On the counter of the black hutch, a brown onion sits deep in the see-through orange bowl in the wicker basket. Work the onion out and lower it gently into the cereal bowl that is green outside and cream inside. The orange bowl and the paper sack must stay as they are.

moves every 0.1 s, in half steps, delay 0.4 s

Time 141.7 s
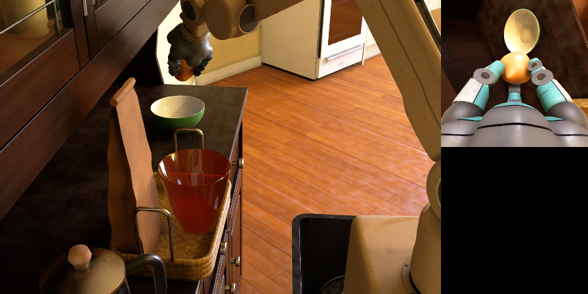C528 R474610565473576559519565426042t500471625i531518628m474515626e548528454

R497506527502500501500t503529484i465475478m529491486
R499504521t503528484i465475478m529491486
R501502515t503528484i465475478m529491486
R502500507t502528484i465475478m529491486
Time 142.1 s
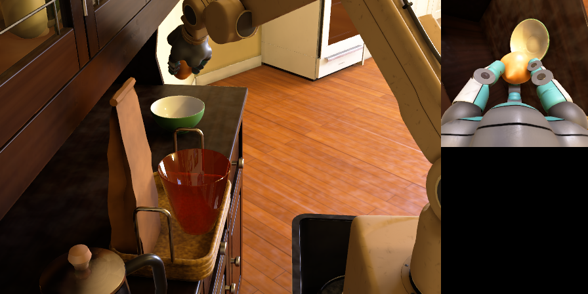C528 R472612574472574561521567428042t500471625i531518628m474515626e546534460

Rt502528484i465475477m529491485
Rt502528484i465475477m529491485
Rt502528484i465474477m529491485
Rt502528484i465474477m529491485
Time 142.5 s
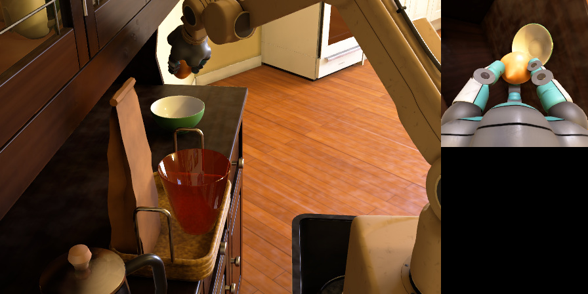C528 R472613577472574561521567429042t500471625i531518628m474515626e545536462

Rt502528484i465474477m529491485
Rt502528484i465474477m529491485
R501496498t502528484i465474477m529491485
Rt502528484i465474477m529492485
Rt502528484i465474477m529492485
Rt502528484i465474477m530492485
Rt502528484i465474477m530492485
R500502500t502528484i465474477m530492485
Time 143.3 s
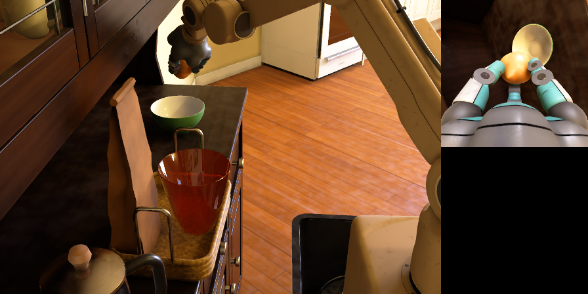C528 R472613577472574561521567429042t500471625i531518628m474515626e545536462

R500514500t502528484i465474477m530492485e500516500
R500530500t502528484i465474477m530492485e500532500
R501546498t502528484i465474477m530492486e500544500
R501550498t502528484i465474477m530492486e499546502
R501548498t502528484i465474477m530492486e499546502
R502546501t502528484i465474477m530492486e500546500
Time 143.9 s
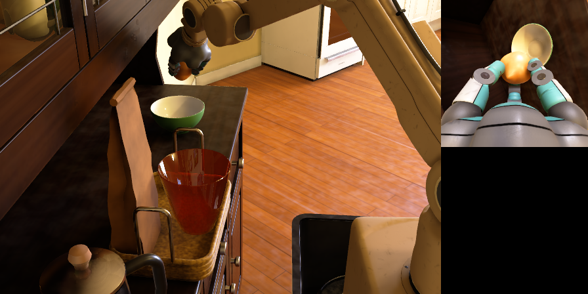C528 R472617577472574561521567429042t500471625i531518628m474515626e545539462

R502542501t502528484i465474477m529492486e500544500
R500540500t502528484i465474477m529492486e500542500
R501536498t502528484i465474477m529492486e501540498
R501526498t502528484i465474477m529492486e504536495
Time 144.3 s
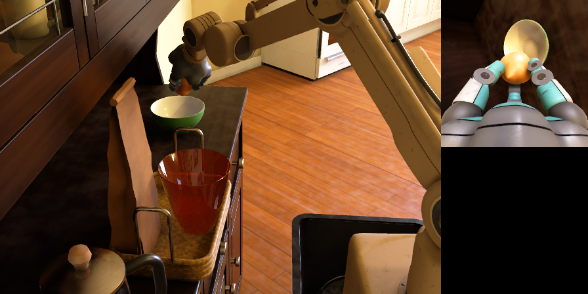C528 R472629577472574561521567429042t500471625i531518628m474515626e545549462

Rt502528484i465474477m529492486
Rt502528484i465473477m529492486
Rt502528484i465473477m529492486
Rt502528484i465473477m529492486
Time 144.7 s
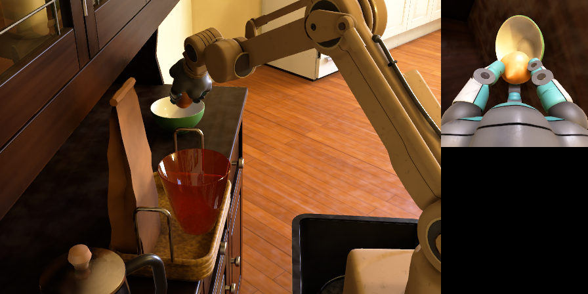C528 R472635577472574561521567429042t500471625i531518628m474515626e545558462

Rt502528484i465473477m529492486
R500500500t502528484i465473477m529493486
R498506506498500499500t502528484i465473477m529493486
R495512515496500499500t502528484i465473477m529493486
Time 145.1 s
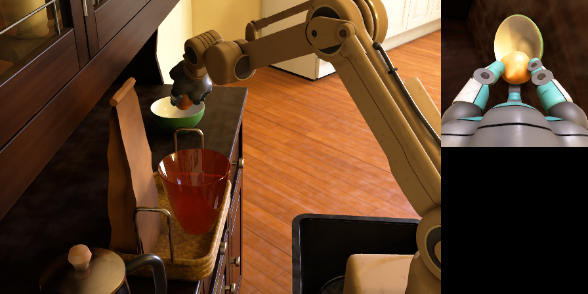C528 R472635577472574561521567429042t500471625i531518628m474515626e545558462

R491520526494500498500t502528484i465473477m529493486
R486526533494500498500t502528484i465473477m529493486
R485530537492500497500t502528484i465473477m529493486
R485532537493498495500t502528484i465473477m529493486
R486532535493498495500t502528484i465473477m529493486
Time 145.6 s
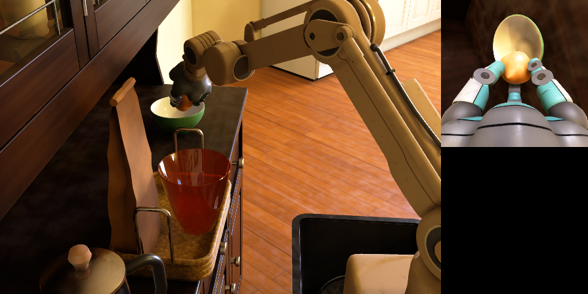C528 R471637579473575560522566428042t500471625i531518628m474515626e544562465

R487534531494500498500t502528484i465473477m529493486
R489530526494500498500t502528484i465473477m529493486
R493526519496500499500t502528484i465473477m529493486
R495518513498500499500t502528484i465473477m529493486
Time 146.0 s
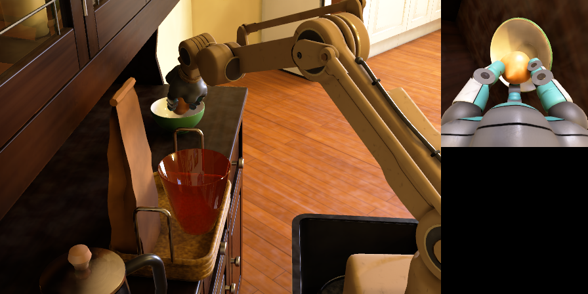C528 R468644587474579556524561424042t500471625i531518628m474515626e540574472

R497512508498500499500t502528484i465473477m529493486
R498512506t502528484i465473477m529493486
R499516504t502528484i465473477m529493486
R499514502t502528484i465473477m529493486
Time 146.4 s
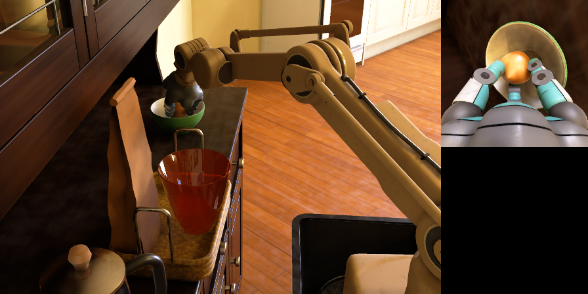C528 R466650592475581553525558422042t500471625i531518628m474515626e538584476

R500508500t502528484i465473477m529493486
R501506498t502528484i465473477m529493486
R501504498t502528484i465473477m529493486
Rt502528484i465473477m529493486
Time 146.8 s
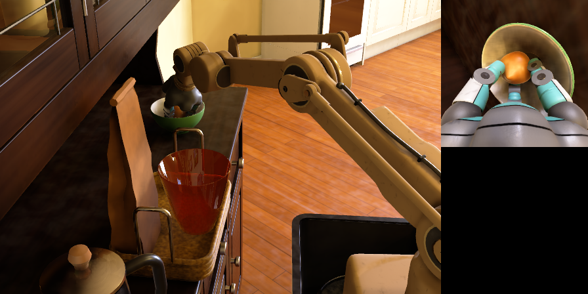C528 R465654594476582552525557422042t500471625i531518628m474515626e537588477

R500504500t502528484i465473477m529493486
Rt502528484i465473477m529493486
Rt502528484i465473477m529493486
Rt502528484i465473477m529493486
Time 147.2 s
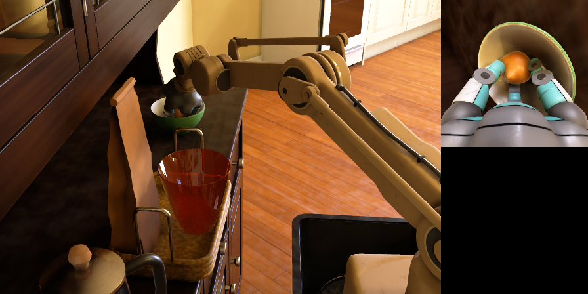C528 R465655593475582552525557422042t500471625i531518628m474515626e537588477

Rt502528484i465473477m529493486
Rt502528484i465473477m529493486
Rt502528484i465473477m529493486
Rt502528484i465473477m529493486
Rt502528484i465473477m529493486
Rt502528484i465473477m529493486
Rt502528484i465473477m529493486
Rt502528484i465473477m529493486
Rt502528484i465473477m529493486
Rt502528484i465473477m529493486
Rt502528484i465473477m529493486
Rt502528484i465473477m529493486
Rt502528484i465473477m529493486
Rt502528484i465473477m529493486
Rt502528484i465473477m529493486
Rt502528484i465473477m529493486
Rt502528484i465473477m529493486
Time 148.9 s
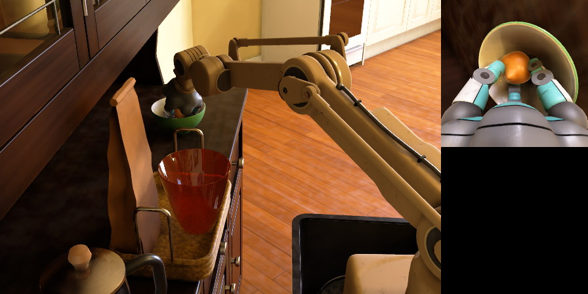C528 R465655593475582552525557422042t500471625i531518628m474515626e537588477

Rt502528484i465473477m529493486
Rt502528484i465473477m529493486
Rt502528484i465473477m529493486
Rt502528484i465473477m529493486
Rt502528484i465473477m529493486
Rt502528484i465473477m529493486
Rt502528484i465473477m529493486
Rt502528484i465473477m529493486
Rt502528484i465473477m529493486
Rt502528484i465473477m529493486
Rt502528484i465473477m529493486
Rt502528484i465473477m529493486
Rt502528484i465473477m529493486
Rt502528484i465473477m529493486
Rt502528484i465473477m529493486
Rt502528484i465473477m529493486
Rt502528484i465473477m529493486
Rt502528484i465473477m529493486
Rt502528484i465473477m529493486
Rt502528484i465473477m529493486
Rt502528484i465473477m529493486
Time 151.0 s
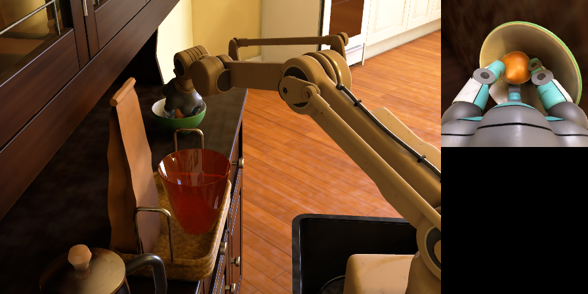C528 R465655593475582552525557422042t500471625i531518628m474515626e537588477

Rt502528484i465473477m529493486
Rt502528484i465473477m529493486
Rt502528484i465473477m529493486
Rt502528484i465473477m529493486
Rt502528484i465473477m529493486
Rt502528484i465473477m529493486
Rt502528484i465473477m529493486
Rt502528484i465473477m529493486
Rt502528484i465473477m529493486
Rt502528484i465473477m529493486
Rt502528484i465473477m529493486
Rt502528484i465473477m529493486
Rt502528484i465473477m529493486
Rt502528484i465473477m529493486
Rt502528484i465473477m529493486
Rt502528484i465473477m529493486
Rt502528484i465473477m529493486
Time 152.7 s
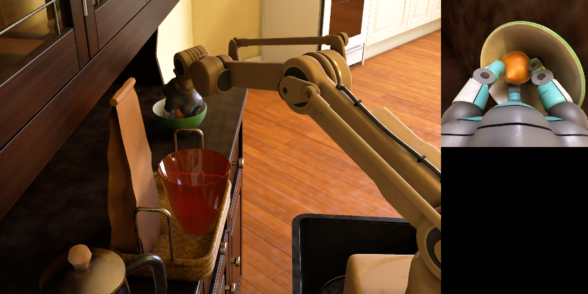C528 R465655593475582552525557422042t500471625i531518628m474515626e537588477

Rt502528484i465473477m529493486
Rt502528484i465473477m529493486
Rt502528484i465473477m529493486
Rt502528484i465473477m529493486
Rt502528484i465473477m529493486
Rt502528484i465473477m529493486
Rt502528484i465473477m529493486
Rt502528484i465473477m529493486
Rt502528484i465473477m529493486
Rt502528484i465473477m529493486
Rt502528484i465473477m529493486
Rt502528484i465473477m529493486
Rt502528484i465473477m529493486
Rt502528484i465473477m529493486
Rt502528484i465473477m529493486
Rt502528484i465473477m529493486
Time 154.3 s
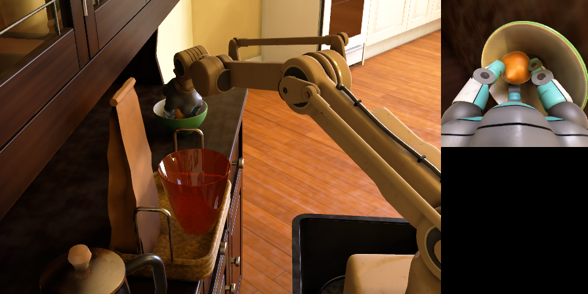C528 R466655593475582552525557422042t500471625i531518628m474515626e537588477

Rt502528484i465473477m529493486
Rt502528484i465473477m529493486
Rt502528484i465473477m529493486
Rt502528484i465473477m529493486
Rt502528484i465473477m529493486
Rt502528484i465473477m529493486
Rt502528484i465473477m529493486
Rt502528484i465473477m529493486
Rt502528484i465473477m529493486
Rt502528484i465473477m529493486
Rt502528484i465473477m529493486
Rt502528484i465473477m529493486
Rt502528484i465473477m529493486
Rt502528484i465473477m530493486
Rt502528484i465473477m530493486
Rt502528484i465473477m529493486
Rt502528484i465473477m529493486
Rt502528484i465473477m530493486
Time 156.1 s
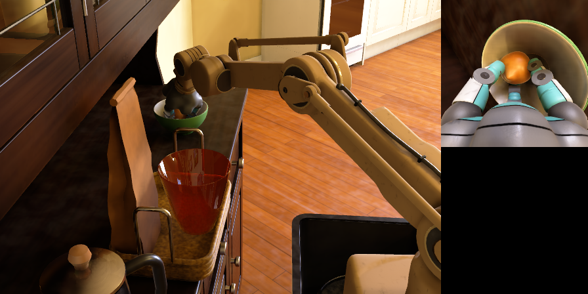C528 R466655593475582552525557422042t500471625i531518628m474515626e537588477

Rt502528484i465473477m530493486
Rt502528484i465473477m530493486
Rt502528484i465473477m530493486
Rt502528484i465473477m530493486
Rt502528484i465473477m530493486
Rt502528484i465473477m530493486
Rt502528484i465473477m530493486
Rt502528484i465473477m530493486
Rt502528484i465473477m530493486
Rt502528484i465473477m530493486
Rt502528484i465473477m530493486
Rt502528484i465473477m530493486
Rt502528484i465473477m530493486
Rt502528484i465473477m530493486
Rt502528484i465473477m530493486
Rt502528484i465473477m530493486
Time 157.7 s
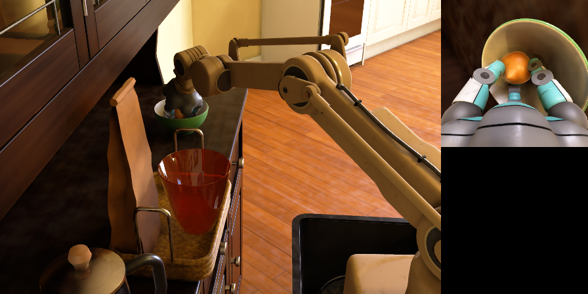C528 R466655593476582552525557422042t500471625i531518628m474515626e537588477

Rt502528484i465473477m530493486
Rt502528484i465473477m530493486
Rt502528485i465473477m530493486
Rt502528485i465473477m530493486
Rt502528484i465473477m530493486
Rt502528484i465473477m530493486
Rt502526486i466475478m528491486
Rt501514495i483487494m513495496
R501502503t500499500i501500500m499500500
R501500503
R503500503i501501498m498501499
R503494503t500500499i503502498m498501497
R504484501t500499499i502501497m498501497
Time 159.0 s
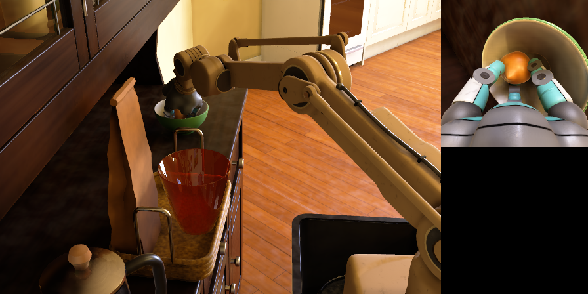C528 R466655593475582552525557422043t500470626i531518628m474515627e537588477

R503472497t500496498i504502495m495503495
R503462492t500497497i499500493m497502495
R505452487t500498496i498499495
R508444482t500498497i500500498m497502498
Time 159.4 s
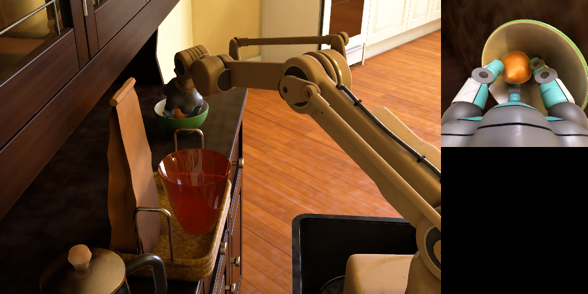C528 R466654594476582552525557422047t500469625i534519626m472516625e538587477

R513440475t500497497i501500499
R515440469t500500499i498499500m501500500
R516442465t500498499i500500499m499500499
R516442465t500495500i503502500m497502500
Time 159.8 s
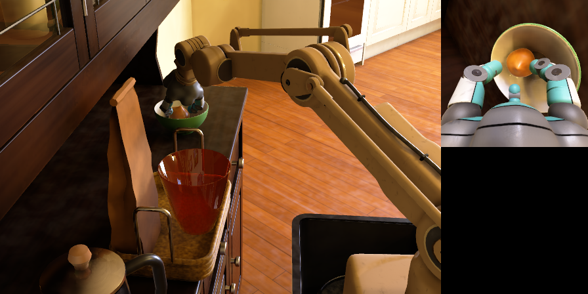C528 R467644591476582552525557422050t500466621i532519620m470518620e539580474

R516446467t500492500i506504500m493504500
R515452469t500490500i509505500m491505500
R513462475t500489500i510506500m490506500
R508472482t500488500i511506500m489506500
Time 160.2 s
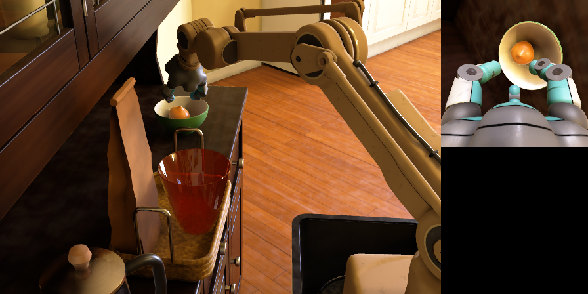C528 R470634586476582552525557422051t500464620i532518620m469518620e543567468

R503484491t500488500i511506500m489506500
R501492496t500488500i511506500m489506500
Rt500489500i511506500m489506500
Rt500489499i511506499m489507499
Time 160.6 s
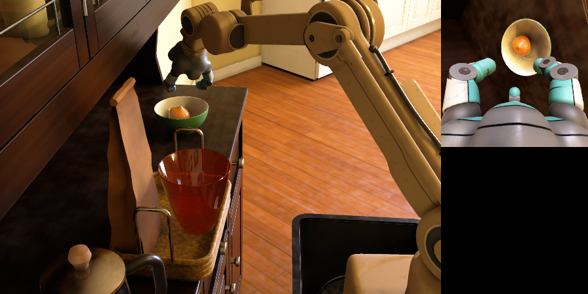C528 R473624579476582552525557422077t500451620i542524620m458524620e546559463

Rt500488499i511506499m489507499
Rt500488499i511506499m489506499
Rt500489500i511506500m489506500
Rt500490500i509505500m492505500
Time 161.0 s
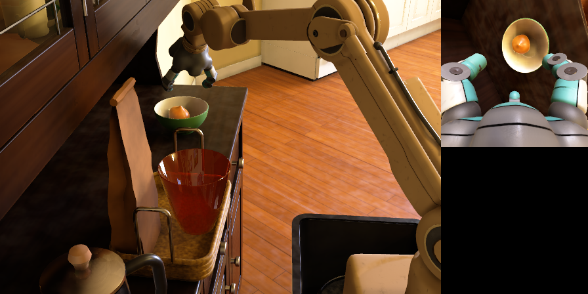C528 R473623579476582552525557422104t500437620i554531620m446531620e546558463

Rm494503500
hold
hold
hold
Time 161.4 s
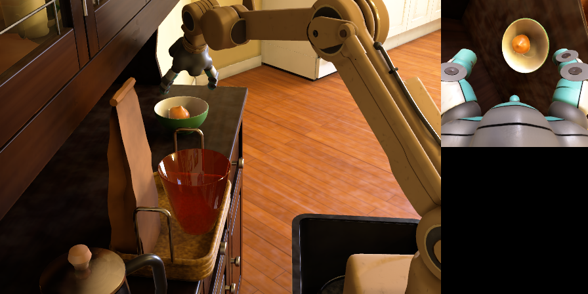C528 R473623579476582552525557422131t500425619i566538620m434538620e546559463

hold
hold
hold
hold
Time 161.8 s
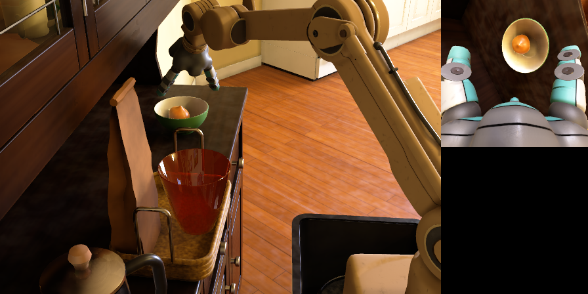C528 R473623579476582552525557422133t500420619i570540620m430540619e546559463

hold
hold
hold
hold
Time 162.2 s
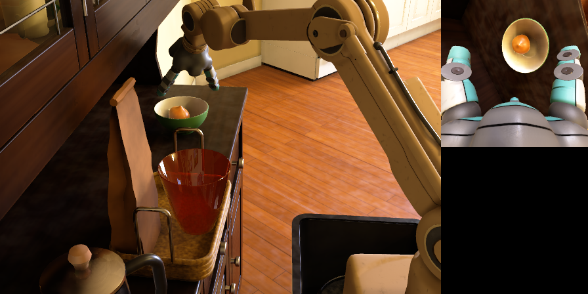C528 R473623579476582552525557422133t500420619i570540620m430540620e546559463

hold
hold
hold
hold
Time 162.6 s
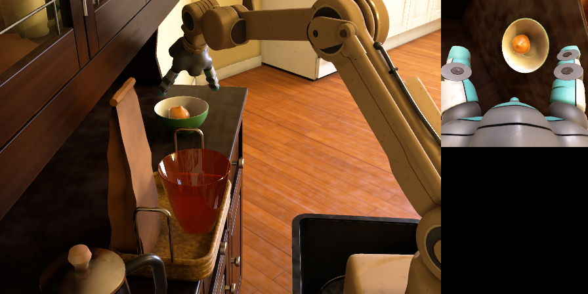C528 R473623579476582552525557422133t500420619i570540620m430540620e546559463

done
